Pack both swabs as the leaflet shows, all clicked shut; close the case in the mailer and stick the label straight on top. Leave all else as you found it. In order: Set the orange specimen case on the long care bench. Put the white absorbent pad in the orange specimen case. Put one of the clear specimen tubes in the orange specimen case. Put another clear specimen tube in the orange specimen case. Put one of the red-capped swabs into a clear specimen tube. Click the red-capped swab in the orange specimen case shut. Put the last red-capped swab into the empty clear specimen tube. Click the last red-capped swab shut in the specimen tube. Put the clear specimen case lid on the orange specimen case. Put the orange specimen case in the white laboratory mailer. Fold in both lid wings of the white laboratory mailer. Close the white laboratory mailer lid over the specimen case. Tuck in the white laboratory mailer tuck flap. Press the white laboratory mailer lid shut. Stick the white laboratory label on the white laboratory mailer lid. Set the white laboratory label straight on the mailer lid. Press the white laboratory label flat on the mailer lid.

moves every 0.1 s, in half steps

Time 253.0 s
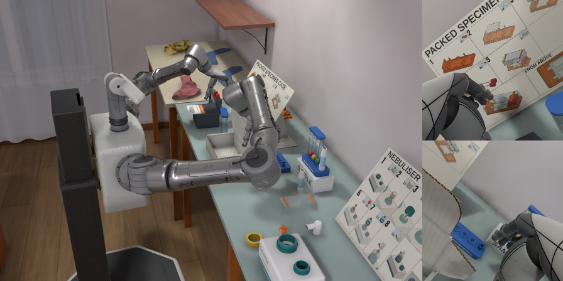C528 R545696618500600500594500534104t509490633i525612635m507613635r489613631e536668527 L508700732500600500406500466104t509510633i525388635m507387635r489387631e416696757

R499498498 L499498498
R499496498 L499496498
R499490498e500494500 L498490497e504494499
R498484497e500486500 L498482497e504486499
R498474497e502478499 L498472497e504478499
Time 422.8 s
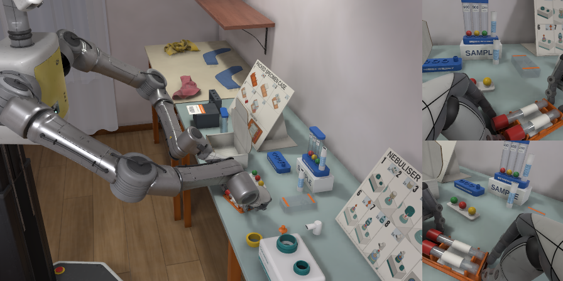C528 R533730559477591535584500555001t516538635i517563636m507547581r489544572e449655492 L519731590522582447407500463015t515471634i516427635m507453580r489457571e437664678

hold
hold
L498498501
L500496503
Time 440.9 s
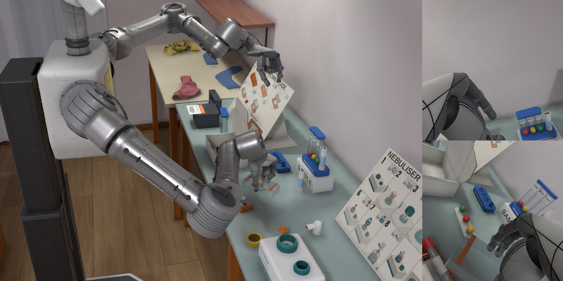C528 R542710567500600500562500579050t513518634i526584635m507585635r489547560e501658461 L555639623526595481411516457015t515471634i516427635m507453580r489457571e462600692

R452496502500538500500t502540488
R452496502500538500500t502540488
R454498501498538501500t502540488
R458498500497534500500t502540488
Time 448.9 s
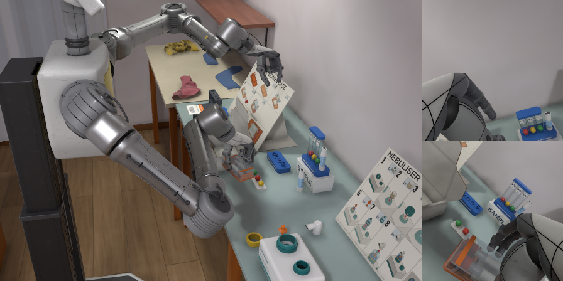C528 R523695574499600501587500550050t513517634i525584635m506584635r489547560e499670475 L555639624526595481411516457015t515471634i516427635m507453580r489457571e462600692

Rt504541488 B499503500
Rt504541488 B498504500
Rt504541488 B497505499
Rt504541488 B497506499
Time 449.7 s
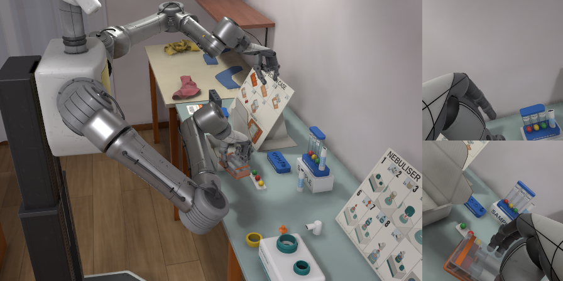C528 R520695578499600501587500550050t513517634i525584635m506584635r489547560e495670479 L552639628526595481411516457015t515471634i516427635m507453580r489457571e459600696

Rt504541488 B495509499
Rt504541488 B495510499
Rt504541488 B495510499
Rt504541488 B496509499
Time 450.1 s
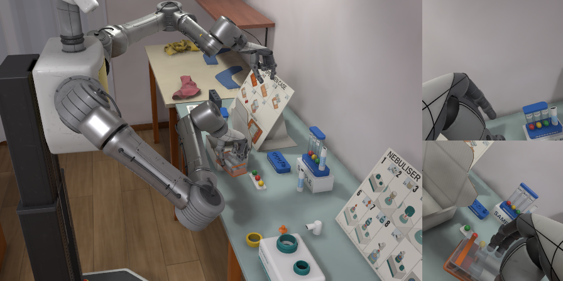C528 R517695581499600502587500550050t513517634i525584635m506584635r489547560e492670483 L549639630526595481411516457015t515471634i516427635m507453580r489457571e457600700

Rt504541488 B496508500
Rt504541488 B496508500
Rt504541488 B496507499
Rt504541488 B497506499
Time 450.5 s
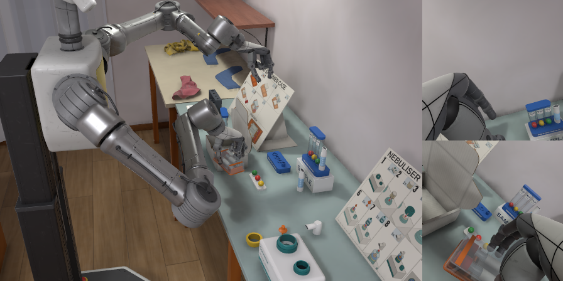C528 R515695584499600501587501549050t513517634i525584635m506584635r489547560e490670485 L547639633526595480411516457015t515471634i516427635m507453580r489457571e455600702

Rt504541488 B498505500
Rt504541488 B499504500
Rt504541488
Rt504541488m500479494
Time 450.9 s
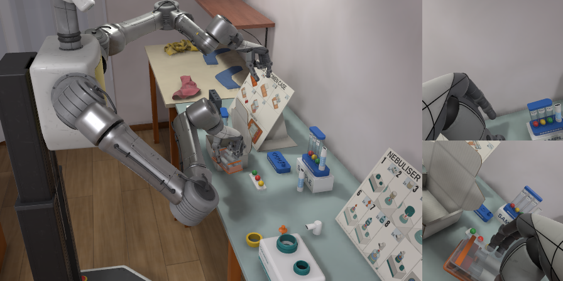C528 R514695586499600501587501549050t513517634i525584635m506584635r489547560e489670487 L546639635526595480411516457015t515471634i516427635m507453580r489457571e454600704

Rt504541488 B499501500
Rt504541488 B499502500
Rt504541488 B498504500
Rt504541488 B498505500
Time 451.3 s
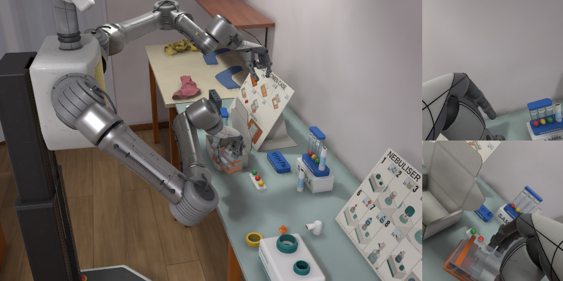C528 R514695586499600502587500549050t513517634i526584635m507584635r489547560e489670487 L546638635526595481411516457015t515471634i516427635m507453580r489457571e453600705

Rt504541488 B497506499
Rt504541488 B496507499
Rt504541488 B496508499
Rt504541488m499479493 B496509499
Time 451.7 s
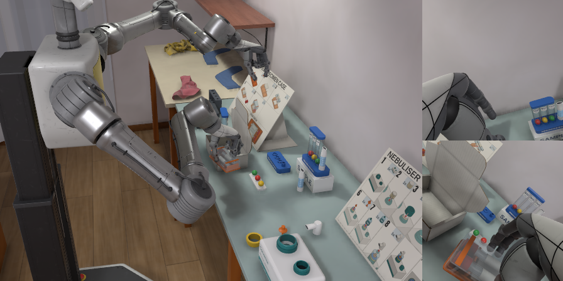C528 R512695588499600501587501549050t513517634i526584635m507584635r489547560e486670490 L544639638526595480411516458015t515471634i516427635m507453580r489457571e452600707

Rt504541488 B496509499
Rt504541488 B495510500
Rt504541488 B495510500
Rt505541488 B495510499
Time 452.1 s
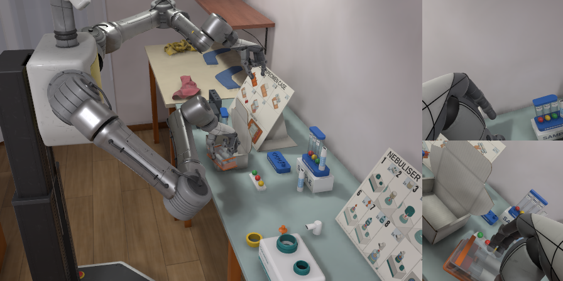C528 R509695592499600501587501549050t513517634i526584635m507584635r489547560e484670493 L542639641526595480411516458015t515471634i516427635m507453580r489457571e449600710

Rt505541488 B496509499
Rt505541488 B496509499
Rt505541488 B496508499
Rt505541488 B496507499
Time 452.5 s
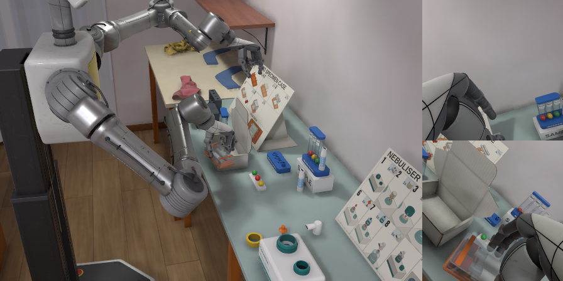C528 R507695595499600501587501549050t513517634i526584635m507584635r489547560e481670496 L540639644526595480411516458015t515471634i516427635m507453580r489457571e447600714

Rt505541488 B497506500
Rt505541488 B498505500
Rt505541488 B498504500
Rt505541488
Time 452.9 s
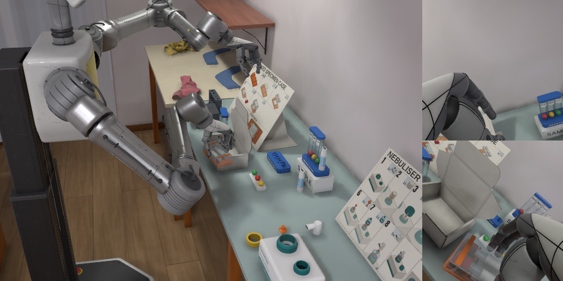C528 R506695597499600501587501549050t513517634i526584635m507584635r489547560e480670498 L538639646526595480411516458015t515471634i516427635m507453580r489457571e446600715

Rt505541488
Rt505541488 B500501500
Rt505541488 B499502500
Rt505541488 B498503500
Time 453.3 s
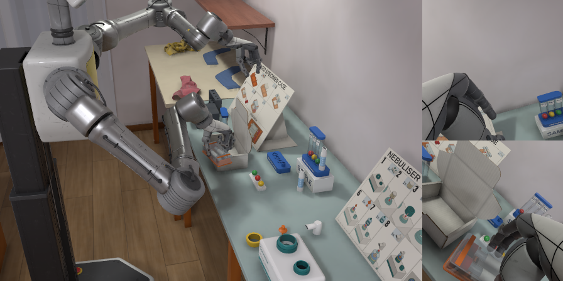C528 R505695597499600502587501549050t513517634i526584635m507584635r489547560e479670499 L538639646526595480411516458015t515471634i516427635m507453580r489457571e446600716

Rt505541488 B498504499
Rt505541488 B498506499
Rt505541488 B497507499
Rt505541488 B496508500
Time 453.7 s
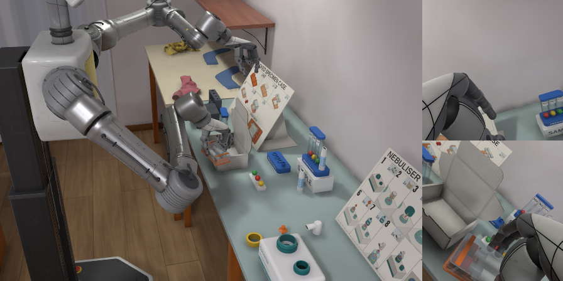C528 R504695599499600502587500549050t513517634i526584635m507584635r489547560e478670500 L537638647526595480411516458015t515471634i516427635m507453580r489457571e445600718

Rt505541488 B496509500
Rt505541488 B496509499
Rt505541488 B495509499
Rt505541488 B495510499
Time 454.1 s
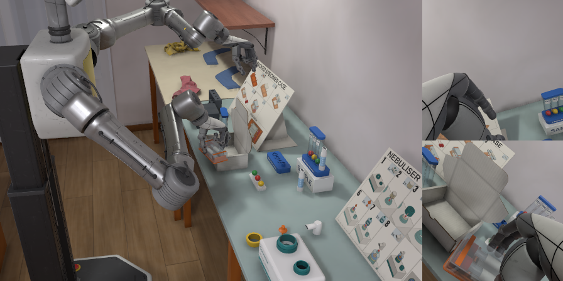C528 R502695602499600501588501548050t513517634i526584635m507584635r489547560e475670504 L534639651526595480410516458015t515471634i516427635m507453580r489457571e442600721

Rt505541488 B495510499
Rt506541488 B495509499
Rt506541488 B496509500
Rt506541488 B496509500
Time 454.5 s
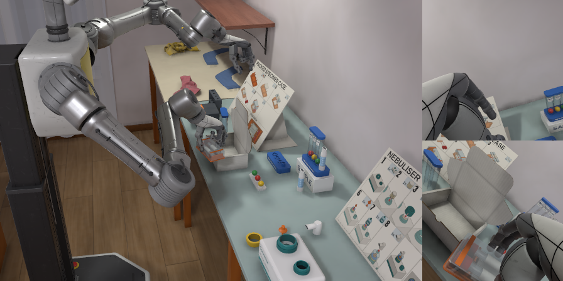C528 R499695605499600501588500548050t513517634i526584635m507584635r489547560e472670507 L532639654526595480410516459015t515471634i516427635m507453580r489457571e440600725

Rt506541488 B496508499
Rt506541488 B497507499
Rt506541488 B498506500
Rt506541488 B498504500
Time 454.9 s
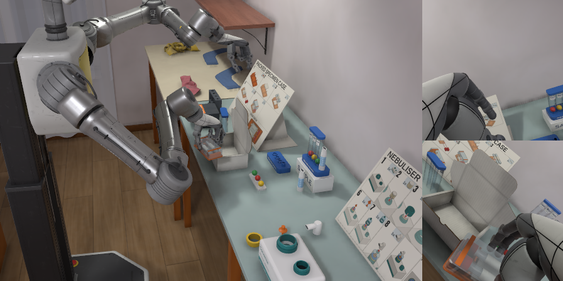C528 R497695608499600501588500548050t513517634i526584635m507584635r489547560e471670510 L530639657526595480410516459015t515471634i516427635m507453580r489457571e438600727

Rt506541488 B498503500
Rt506541488
Rt506541488
Rt506541488 B499501500
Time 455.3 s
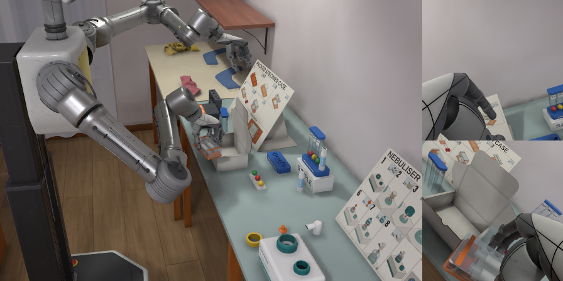C528 R496695609499600501588500548050t513517634i526584635m507584635r489547560e470670510 L529639658526595480410516459015t515471634i516427635m507453580r489457571e438600728

Rt506541488 B499503499
Rt506541488 B498504499
Rt506541488 B498505500
Rt506541488 B497506500
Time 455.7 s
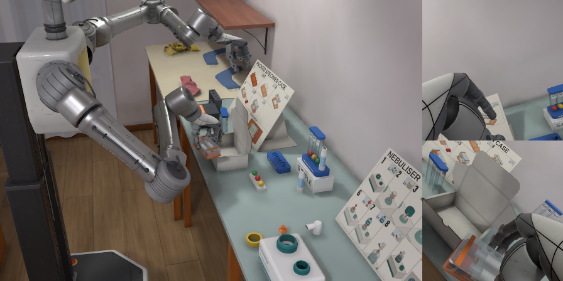C528 R496695610499600502588501548050t513517634i526584635m507584635r489547560e469670512 L529639659526595480410516459015t515471634i516427635m507453580r489457571e437600729

Rt506541488 B497507499
Rt506541488 B496508499
Rt506541488 B496509499
Rt506541488 B495509499
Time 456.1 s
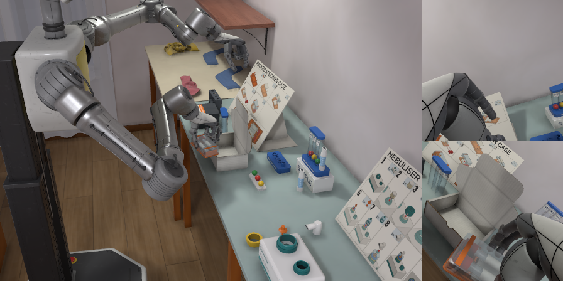C528 R494695612499600502588501548050t513517634i526584635m507584635r489547560e467670514 L527639661526595480410516459015t515471634i516427635m507453580r489457571e435600732

Rt506541488 B495510500
Rt506541488 B495510500
Rt506541488 B496510499
B496509499
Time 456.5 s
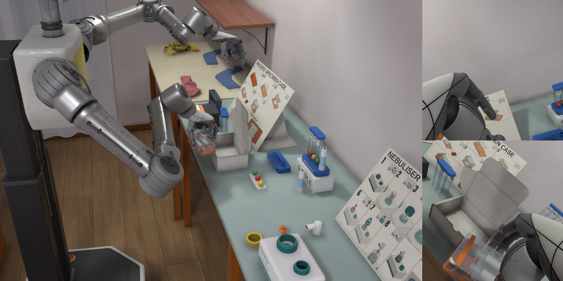C528 R491695616499600501588500548050t513517634i526584635m507584635r489547560e464670518 L524639665526595480410516459015t515471634i516427635m507453580r489457571e433600736

B496509499
B496508499
B496507500
B497506500
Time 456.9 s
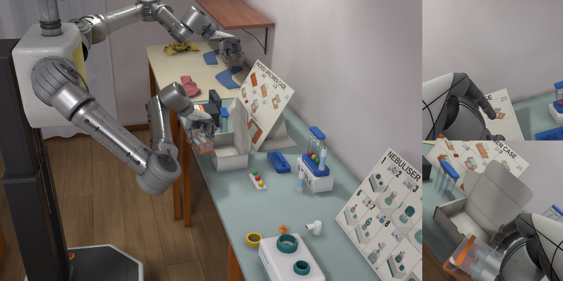C528 R489695619499600501588501547050t513517634i526584635m507584635r489547560e462670521 L522639667526595480410516459015t515471634i516427635m507453580r489457571e431600738

B497505500
B498504499
hold
hold
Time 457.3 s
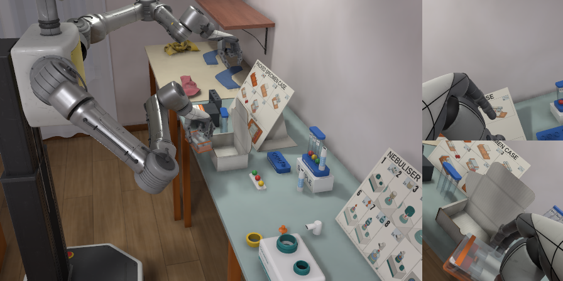C528 R488695620499600501588500547050t513517634i526584635m507584635r489547560e460670522 L521639669526595480410516460015t515471634i516427635m507453580r489457571e430600740

B500501500
B499502500
B498503500
B498505500
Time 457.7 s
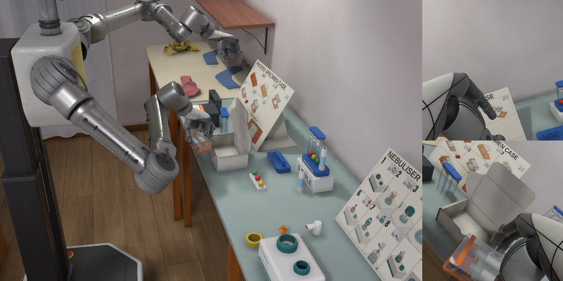C528 R488695621499600502588501547050t513517634i526584635m507584635r489547560e460670523 L521639669525595480410516460015t515471634i516427635m507453580r489457571e430600740

B497506500
B497507499
B496508499
B496509499
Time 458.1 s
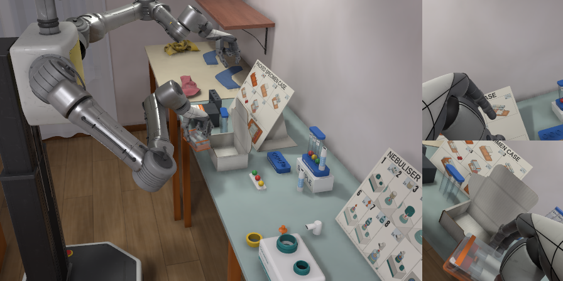C528 R486695623499600502588501547050t513517634i526584635m507584635r489547560e458670525 L519639672526595480410516460015t515471634i516427635m507453580r489457571e428600743

B495509500
B495509500
B495509499
B496510499
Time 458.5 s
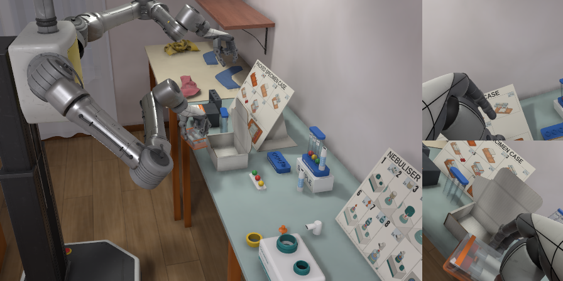C528 R483695627499600501588500547050t513517634i526584635m507584635r489547560e455670528 L516639675526595480410516460015t515471634i516427635m507453580r489457571e426600746

B496510499
B496509499
B496508499
B496508500
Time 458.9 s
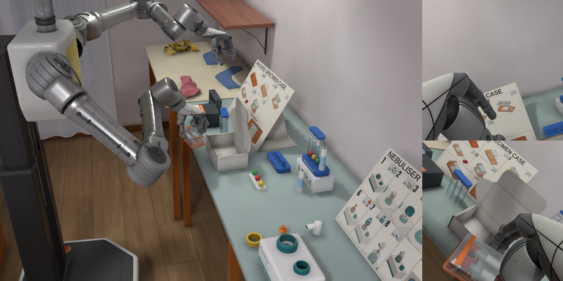C528 R481695630499600501588501547050t513517634i526584635m507584635r489547560e453670532 L515639678525595480410516460015t515471634i516427635m507453580r489457571e424600750

B496507500
B497505500
B498504499
B499503500
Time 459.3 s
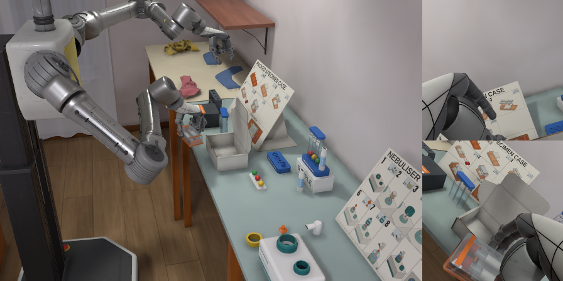C528 R479695632499600501588500547050t513517634i526584635m507584635r489547560e451670534 L513638680526595480410516460015t515471634i516427635m507453580r489457571e423600752

hold
B500501500
B499502499
B498505499
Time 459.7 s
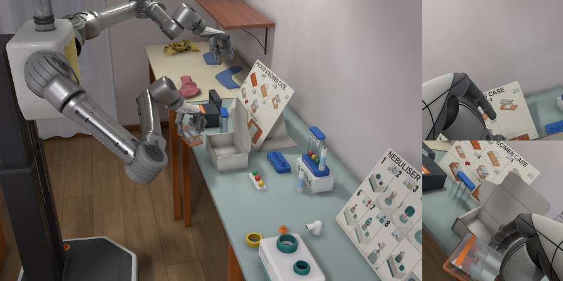C528 R479695632499600502588501547050t513517634i526584635m507584635r489547560e451670534 L513639680525595480410516460015t515471634i516427635m507453580r489457571e422600752

B497507500
B496508500
B495508499
B496508499
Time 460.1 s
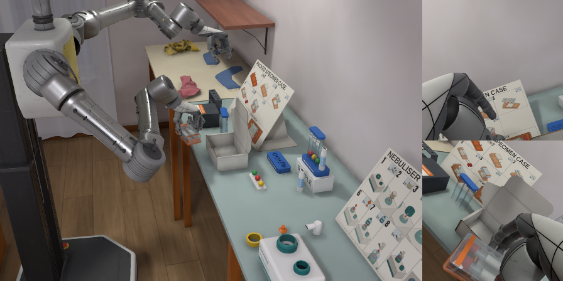C528 R477695635499600501589501547050t513517634i526584635m507584635r489547560e449670537 L511639683525595480410516460015t515471634i516427635m507453580r489457571e420600755

B497508499
B497506500
B498504500
hold
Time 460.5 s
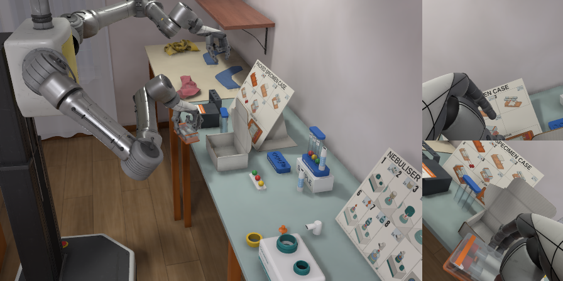C528 R476695637499600501589501546050t513517634i526584635m507584635r489547560e447670539 L509639686525595480410516460015t515471634i516427635m507453580r489457571e419600757

hold
hold
hold
hold
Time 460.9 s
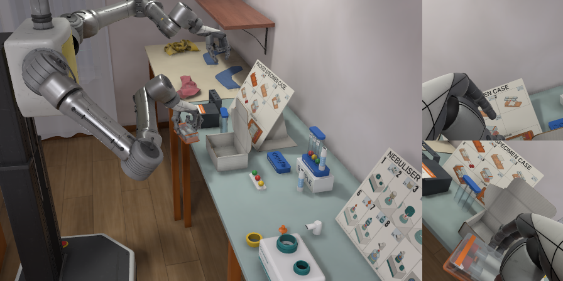C528 R476695637499600502589501546050t513517634i526584635m507584635r489547560e447670539 L509639685525595480410516460015t515471634i516427635m507453580r489457571e419600758

R504500502500504500500
R516502506500510500500
R533504511500518500500
R546508516500524500500t509541488m498478493
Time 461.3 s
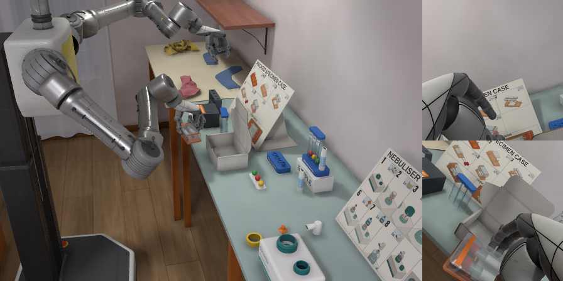C528 R479696639498600502592501540050t513517634i526584635m507584635r489547560e448671542 L509639685525595480410516460015t515471634i516427635m507453580r489457571e419600758

R557510521500530500500
R562512524500532500500
R562512524499534498500
R562512524499534498500e515494558
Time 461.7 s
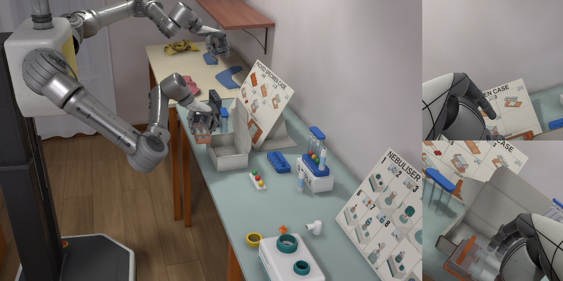C528 R492699644498600501598502519050t513517634i525584635m505584635r489547560e450672554 L509639685525595480410516460015t515471634i516427635m507453580r489457571e419600758

R560510521500532497500
R553508519500528497500
R538506512502520499500
R525504507502514499500
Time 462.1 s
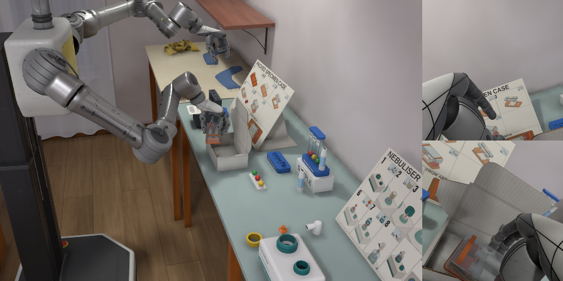C528 R502701648498600502600502501050t513517634i525584635m505584635r489547560e452670564 L509639686525595480410516460015t515471634i516427635m507453580r489457571e419600758

R511500502
hold
hold
hold
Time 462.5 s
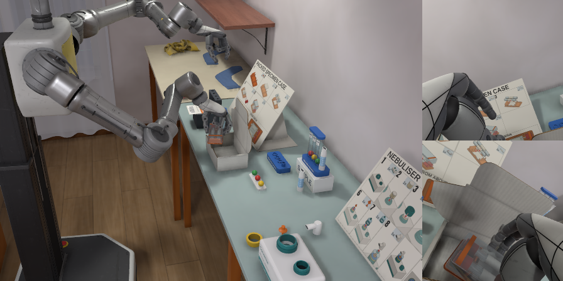C528 R505702649498600502600502496050t513517634i525584635m505584635r489547560e452670565 L509639685525595480410516460015t515471634i516427635m507453580r489457571e419600758

hold
R506502501
R514508502
R526516506
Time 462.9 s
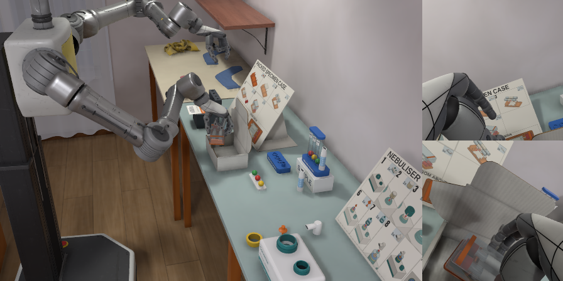C528 R507703649498600502600502496050t513517634i525584635m505584635r489547560e452670566 L509639686525595480410516460015t515471634i516427635m507453580r489457571e419600758

R535524507
R535534507
R528542505e501498514
R516550501e495506511
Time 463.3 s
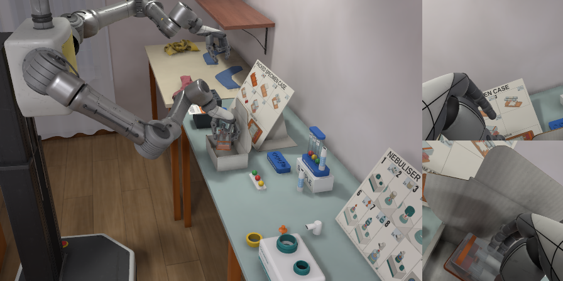C528 R514712651498600502600502496050t513517634i525584635m505584635r489547560e452670569 L509639686525595480410516460015t515471634i516427635m507453580r489457571e419600758

R506556498e490514507
R499558498e486520508
R498556497e486518508
R498546497e489514508
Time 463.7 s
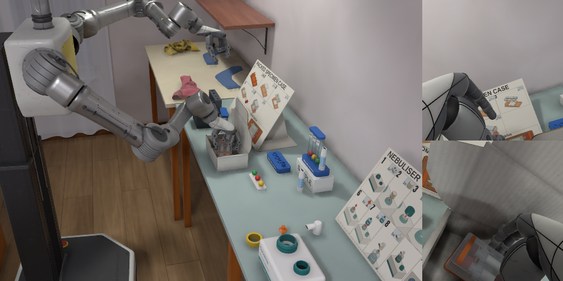C528 R514724651498600502600502496050t513517634i525584635m505584635r489547560e450673570 L509639685525595480410516460015t515471634i516427635m507453580r489457571e419600758

R498534497
R497520500
R499510498
hold
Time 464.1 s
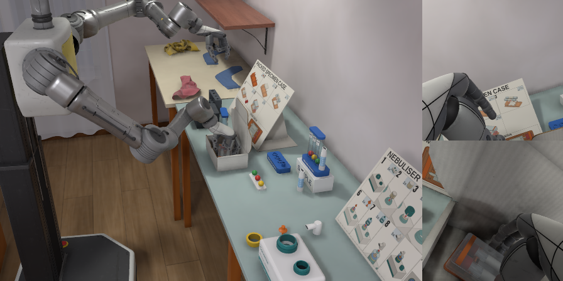C528 R514728651498600502600502496050t513517634i525584635m505584635r489547560e448675571 L509639686525595480410516460015t515471634i516427635m507453580r489457571e419600758

R498498497
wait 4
Rt503521496i499490499m500489497
Rt500499500i500499500m500499500
Ri500501500m500501500
hold
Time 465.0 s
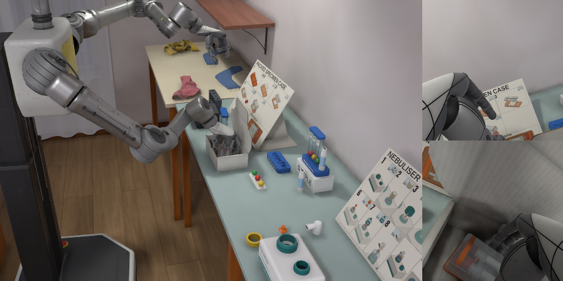C528 R514728651499600502600501496054t513514634i525585635m505585635r489547560e448675571 L509639686525595480410516460015t515471634i516427635m507453580r489457571e419600758

Rt500501500i500501500m500501500
Ri500501500m500501500
Rt500498500i500503500m500503500
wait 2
R499492498i500499500m500501500r500499501
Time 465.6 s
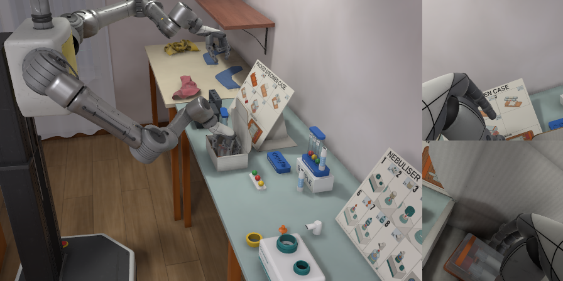C528 R514728651498600502600502496060t512512634i525588635m505588635r489547560e448675571 L509639686525595480410516460015t515471634i516427635m507453580r489457571e419600758

R499484498m500499500
R498472497i500498500m500499500
R496460498
R493446497r500499504
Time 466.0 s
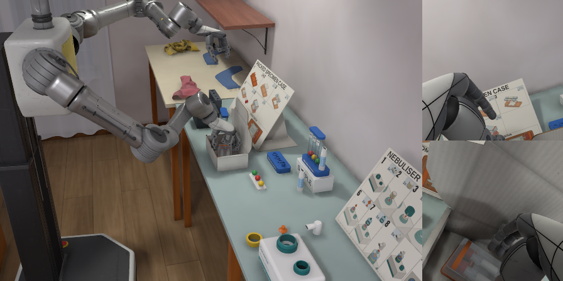C528 R514722651499600502600501496058t512512634i525586635m505587635r489546561e449674570 L509639685525595480410516460015t515471634i516427635m507453580r489457571e419600758

R492434496t500501500m501500500r500499506e518478494
R491426491t500502500r500499506e520474490
R490422480r500499505e519476482
R489426461t500502500r500499504e515480467
